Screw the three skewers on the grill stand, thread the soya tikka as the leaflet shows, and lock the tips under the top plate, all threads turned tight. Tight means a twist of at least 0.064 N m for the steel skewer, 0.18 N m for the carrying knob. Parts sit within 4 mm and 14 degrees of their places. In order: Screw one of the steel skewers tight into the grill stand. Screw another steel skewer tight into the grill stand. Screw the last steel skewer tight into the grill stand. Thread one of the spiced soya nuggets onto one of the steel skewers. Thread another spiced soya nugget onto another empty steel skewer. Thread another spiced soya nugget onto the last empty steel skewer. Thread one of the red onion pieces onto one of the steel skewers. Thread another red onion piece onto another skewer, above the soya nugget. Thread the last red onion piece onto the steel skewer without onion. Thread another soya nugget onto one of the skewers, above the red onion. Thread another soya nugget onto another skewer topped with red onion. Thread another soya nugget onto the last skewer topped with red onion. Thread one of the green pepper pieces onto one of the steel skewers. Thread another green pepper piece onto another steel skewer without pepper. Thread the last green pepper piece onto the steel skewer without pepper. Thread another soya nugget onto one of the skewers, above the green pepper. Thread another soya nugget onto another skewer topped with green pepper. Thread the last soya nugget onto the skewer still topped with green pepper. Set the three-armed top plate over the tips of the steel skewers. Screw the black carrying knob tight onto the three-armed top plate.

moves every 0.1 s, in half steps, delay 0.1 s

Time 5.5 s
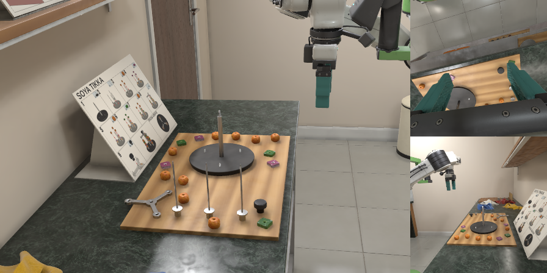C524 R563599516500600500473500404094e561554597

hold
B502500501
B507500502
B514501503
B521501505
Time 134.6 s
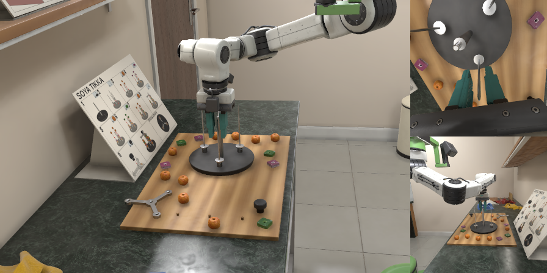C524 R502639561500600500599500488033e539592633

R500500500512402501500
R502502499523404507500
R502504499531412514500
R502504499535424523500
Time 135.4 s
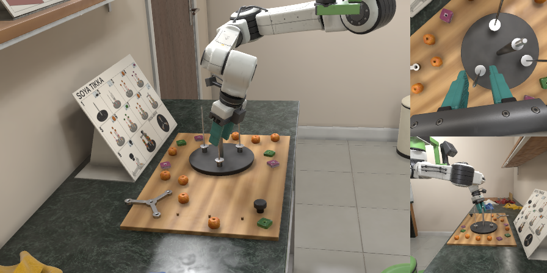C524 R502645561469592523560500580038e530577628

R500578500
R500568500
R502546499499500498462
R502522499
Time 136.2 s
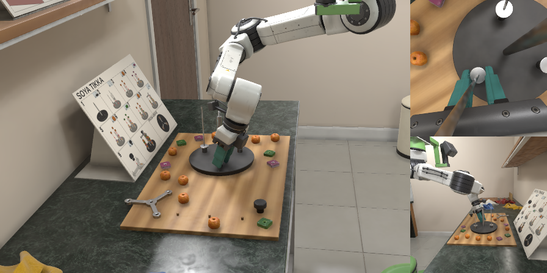C524 R502660560468592523558500581025e531585627

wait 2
R500498500500516500500
R500498500501530502500
R499498498501536502500
R499498498500536500500
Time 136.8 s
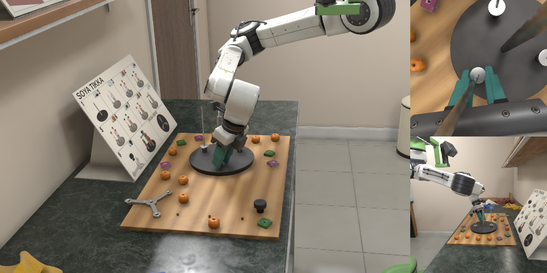C524 R502660560471592528569500573025e530587625

R500498500498536501500e492508484
R500498500500536500500e484494481
R500498500500536500500
R499498498500534500500e488496484
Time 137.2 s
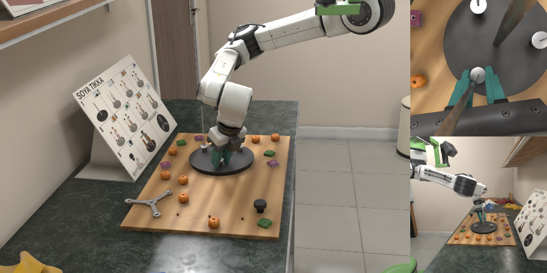C524 R502660560481592534587500550025e528589620

R499498498500522500500
hold
hold
R500498500501514502500
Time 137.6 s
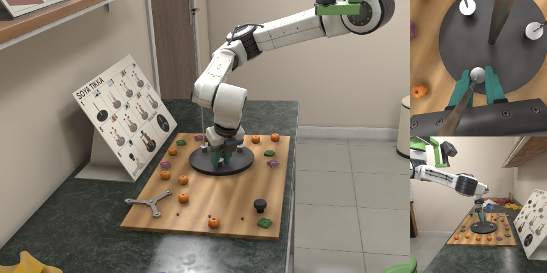C524 R502660560484592536591499541024e527588619

R500498500501530502500
R499500498500536500500
R499500498498534501500e495500489
R499500498498522501500
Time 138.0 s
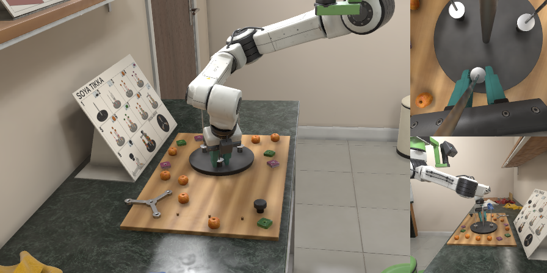C524 R502660560492592539598499520025e526590616

hold
R500498500
hold
hold
R500498500500518500500
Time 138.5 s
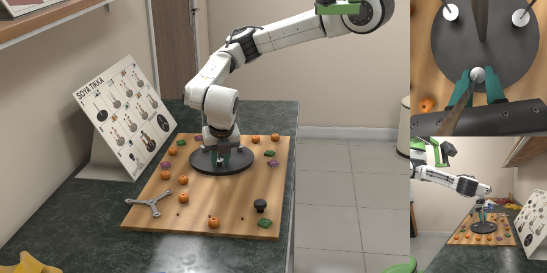C524 R502660560494592539599500517025e526590616

R500500500500534500500
R499500498500540500500e492496488
R499500498501540502500e489488490
R500500500501540502500
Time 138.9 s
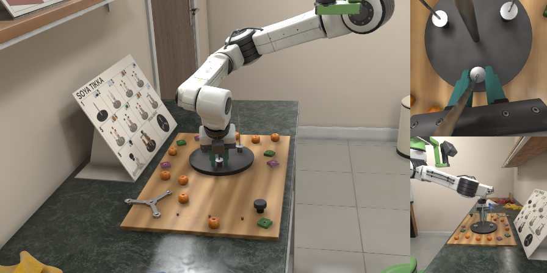C524 R502660560504592540600500491025e525590614

R500500500500538500500
R500500500500526500500
hold
hold
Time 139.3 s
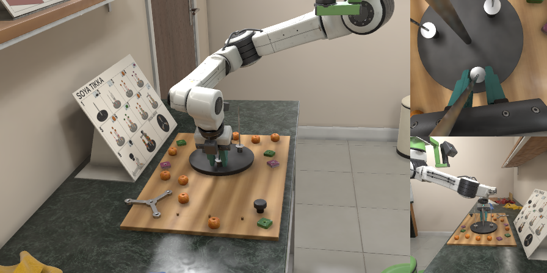C524 R502660560511592539596500473025e525592613

hold
hold
R500498500500500500514
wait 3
R500500500
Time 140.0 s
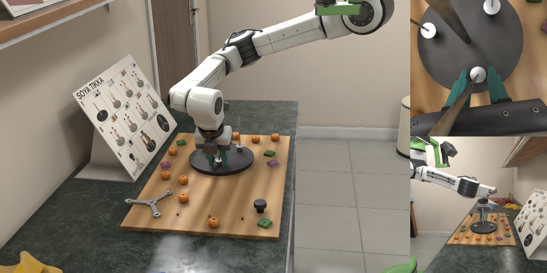C524 R502659560511592539596500473039e525592613

hold
R500492500
R500476500e495480504
R500446500e486446507
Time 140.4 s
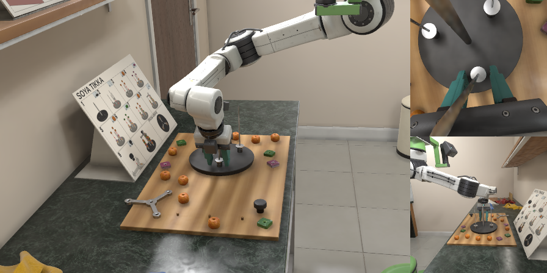C524 R502657560511592539596500473039e524590614

R500414500e476402509
R500390504500498500500e475368507
R502380510500492500500e487370510
R503392521500476500500e503400525
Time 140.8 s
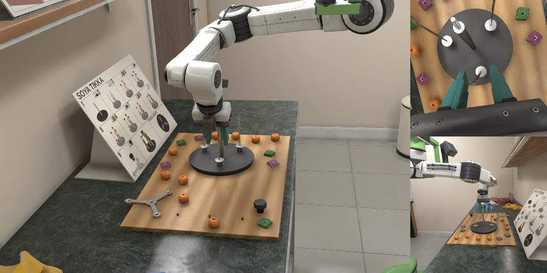C524 R502636561509592539597500476039e520566616

R502420537499458498500e520426537
R501450550499442498500e531446552
R500472562500432500500e543460564
R499490564500426500500e551464567
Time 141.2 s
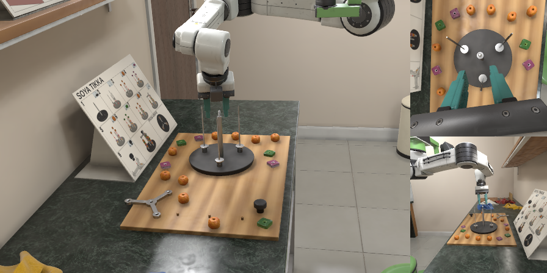C524 R502624571494592539599500515039e527553626

R502502565502424499500e561472573
R505496562500424500500
R508498560500424500500
R514498558500424500500
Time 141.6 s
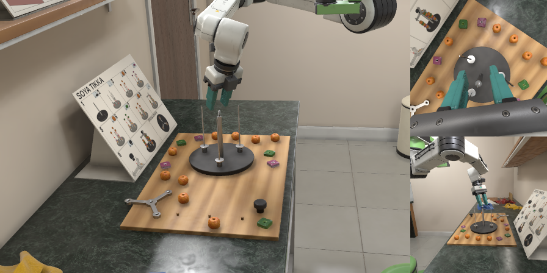C524 R502624583476592532580500559039e537549638

R521496554500422500500
R531496547500422500500
R538498539500422500500
R547498533500422500500
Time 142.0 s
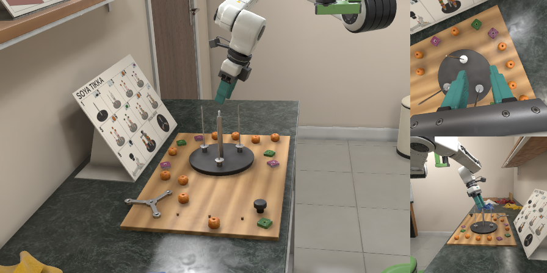C524 R508623594462592512529500596039e566543657

R554498530500422500500e632472537
R558498526500426500500
R555498523500430500500
R551500520500432500500
